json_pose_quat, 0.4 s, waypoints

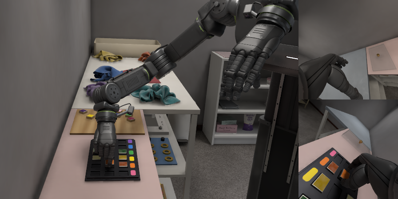R 481 -274 30, 0 0 -100, 58 82 0, 12, tips 13 22 105, 13 56 106, 5 38 53, -9 35 47, -18 35 43. L 464 122 360, 0 0 -100, -100 0 0, 81, tips 13 10 103, 18 -89 104, 3 -90 105, -11 -90 102, -24 -88 86. Base. Camera 967 425 519, -64 -70 -32, -75 66 5
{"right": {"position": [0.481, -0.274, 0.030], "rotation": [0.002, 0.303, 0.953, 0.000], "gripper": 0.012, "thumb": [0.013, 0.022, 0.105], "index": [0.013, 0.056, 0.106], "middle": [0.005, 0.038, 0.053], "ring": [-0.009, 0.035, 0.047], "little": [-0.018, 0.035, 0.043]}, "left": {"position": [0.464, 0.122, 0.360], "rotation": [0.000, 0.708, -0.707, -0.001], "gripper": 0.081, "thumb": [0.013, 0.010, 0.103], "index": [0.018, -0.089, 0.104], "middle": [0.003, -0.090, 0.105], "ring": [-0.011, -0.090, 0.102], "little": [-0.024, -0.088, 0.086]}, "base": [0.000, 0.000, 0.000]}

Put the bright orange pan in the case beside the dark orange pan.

{"right": {"position": [0.481, -0.275, 0.025], "rotation": [0.000, 0.304, 0.953, 0.000], "gripper": 0.000, "thumb": [0.014, 0.027, 0.104], "index": [0.014, 0.051, 0.104], "middle": [0.005, 0.037, 0.053], "ring": [-0.009, 0.036, 0.047]}, "left": {"position": [0.465, 0.122, 0.360]}}
